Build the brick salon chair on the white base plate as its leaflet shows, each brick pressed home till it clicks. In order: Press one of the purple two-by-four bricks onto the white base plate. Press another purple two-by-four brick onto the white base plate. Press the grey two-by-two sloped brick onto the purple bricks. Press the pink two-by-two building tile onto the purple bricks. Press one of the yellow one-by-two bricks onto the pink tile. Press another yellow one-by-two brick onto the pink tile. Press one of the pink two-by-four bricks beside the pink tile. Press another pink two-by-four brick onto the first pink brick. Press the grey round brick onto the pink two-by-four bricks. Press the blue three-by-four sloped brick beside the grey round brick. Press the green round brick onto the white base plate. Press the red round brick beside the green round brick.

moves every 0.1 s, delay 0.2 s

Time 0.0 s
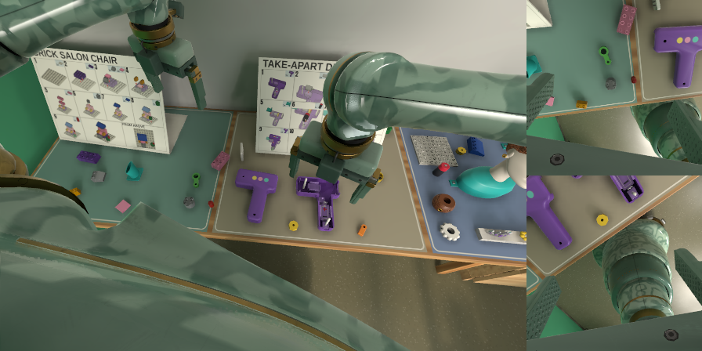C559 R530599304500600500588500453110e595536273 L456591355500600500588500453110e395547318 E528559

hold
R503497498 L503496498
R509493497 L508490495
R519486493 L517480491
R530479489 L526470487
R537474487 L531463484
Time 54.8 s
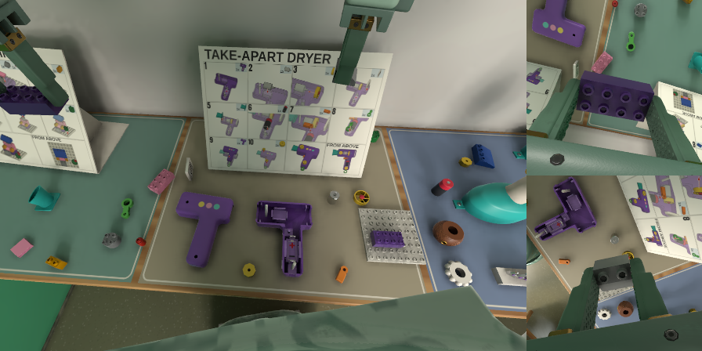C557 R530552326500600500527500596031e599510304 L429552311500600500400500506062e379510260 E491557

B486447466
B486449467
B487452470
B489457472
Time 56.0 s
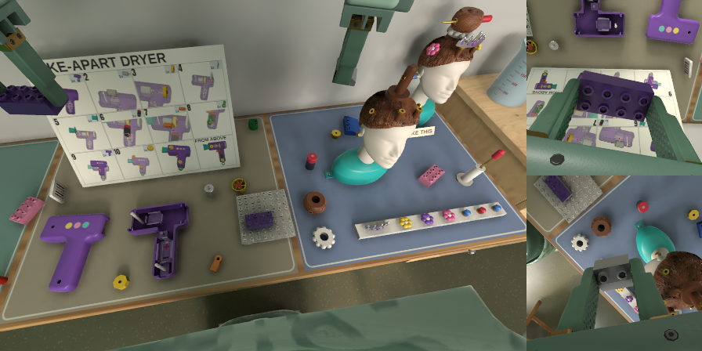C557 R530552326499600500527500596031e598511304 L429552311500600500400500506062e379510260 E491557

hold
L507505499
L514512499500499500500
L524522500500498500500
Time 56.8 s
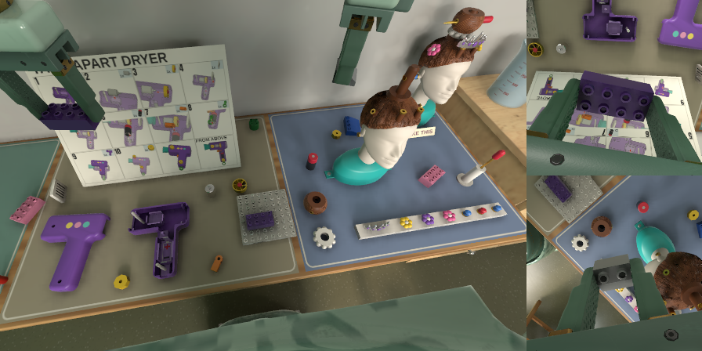C557 R530552326500600500527500596031e598510304 L439561311500600500400500503062e382513266 E491557

L541537499500497499500
L541537499500497500500
L541537499501496500500
L541538499501496499500
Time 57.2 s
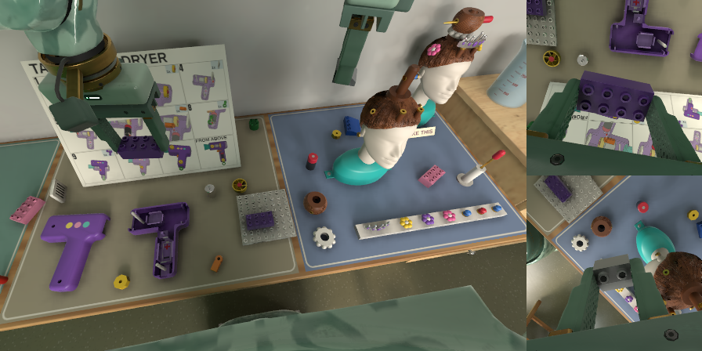C557 R530552326500600500527500596031e598510304 L456577311500600500400500498062e391518279 E491557

L541538499501496499500
L541537500500496500500
L541537500500496500500
L542537500501497499500
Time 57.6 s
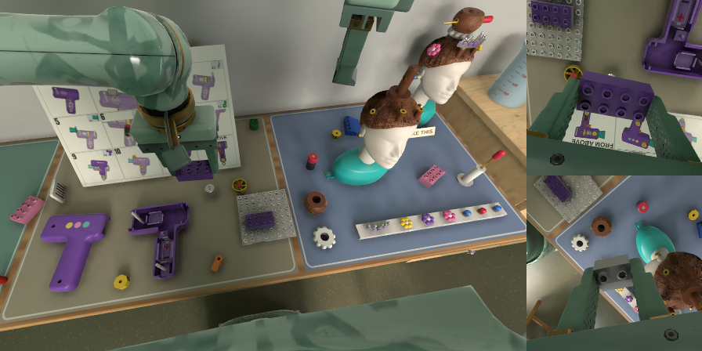C557 R530552326500600500527500596031e598510304 L473593310500600500400500492062e405526290 E491557

L540538499501497499500
L535540499501497500500
L528541500501497500500e531526506
L517534500
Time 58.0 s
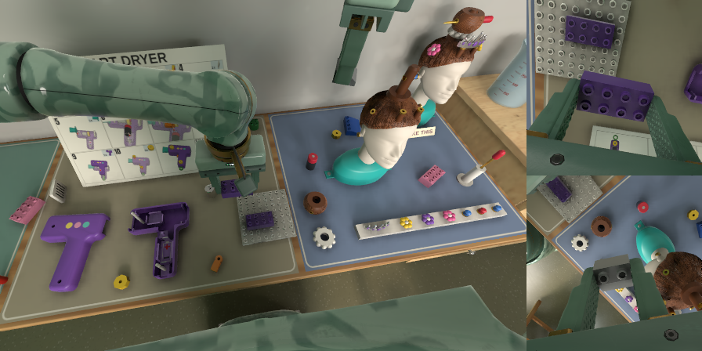C557 R530552326500600500527500596031e598510304 L491609310500600499401500487062e422537297 E491557

L507523500
L501511500
hold
hold
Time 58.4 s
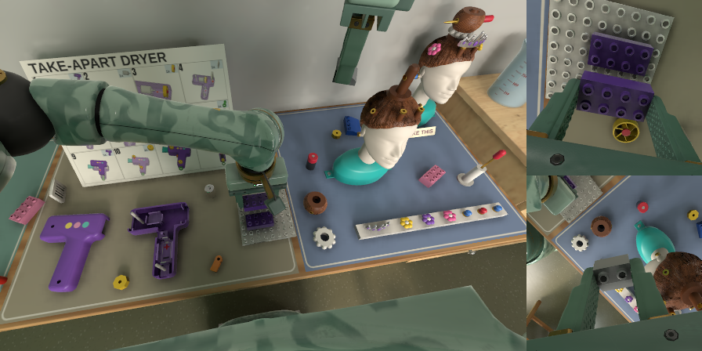C557 R530551326500600500527500596031e598510304 L499623309500600500401500484062e431546299 E491557

hold
L499504503500499500500
L499508505
L499511503
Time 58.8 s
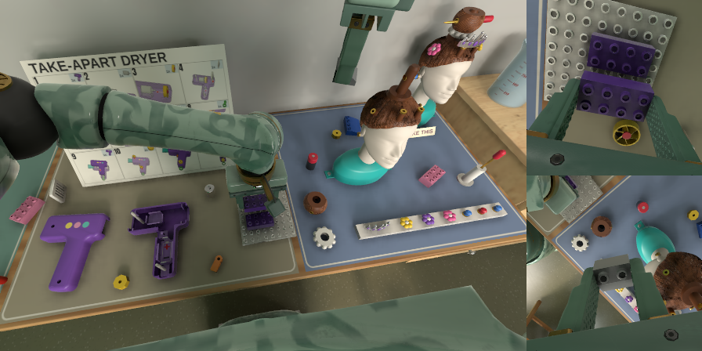C557 R530551326500600500527500596031e598510304 L499624310500600500401500484062e431547299 E491557

L500512501
L500511498
L500508497
hold
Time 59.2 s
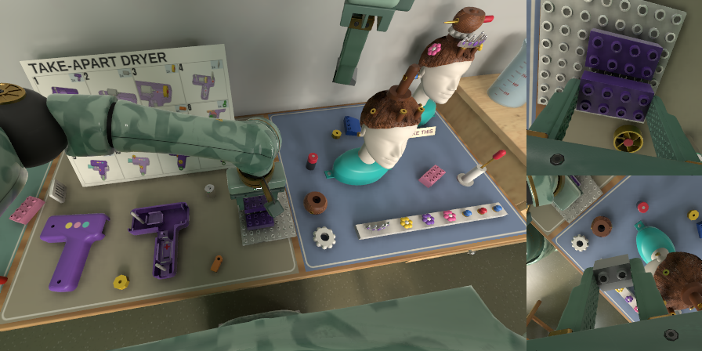C557 R530551326500600500527500596031e598510304 L499629311500600500401500483062e431550298 E491557

hold
hold
L500501499
L501502499
L501504499
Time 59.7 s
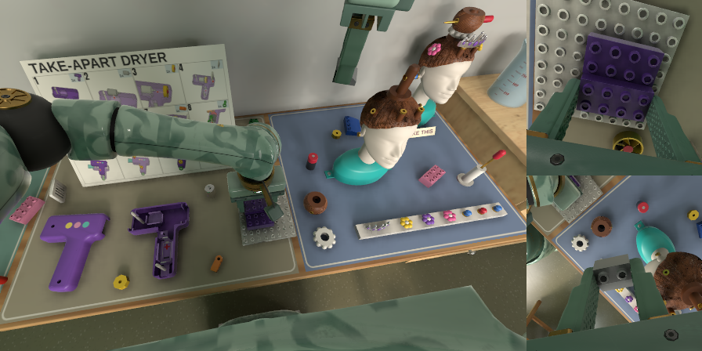C557 R530551326500600500527500596031e598510304 L499631310500600500401500484062e432552298 E491557

L500505499
L500507499
L500510499
L500514499
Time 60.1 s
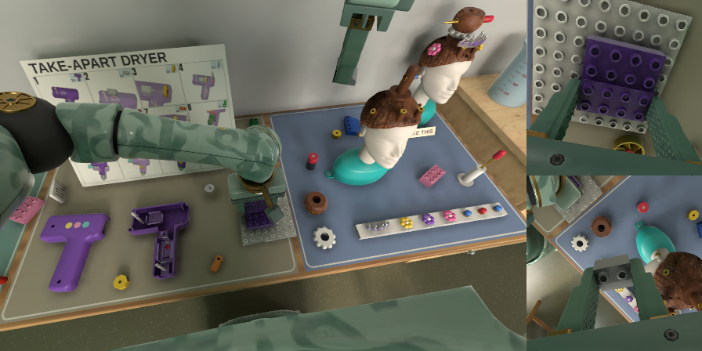C557 R530551326500600500527500596031e598510304 L499632310500600500401500483062e432553298 E491557

L499517499
L499515499499500500500
L499513499
L499505499
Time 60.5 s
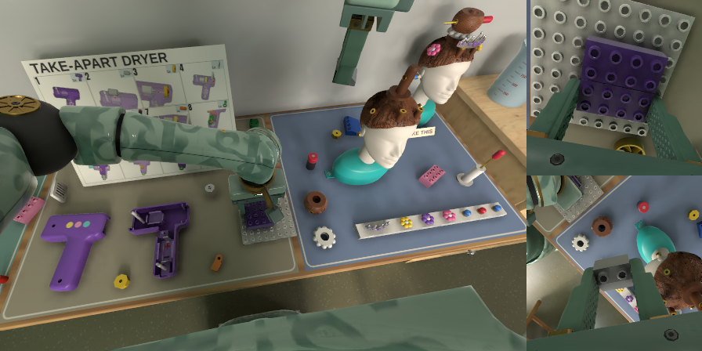C557 R530551326500600500527500596031e598511304 L499634311500600501401500483063e432554298 E491557

L499498499
L500497499
hold
hold
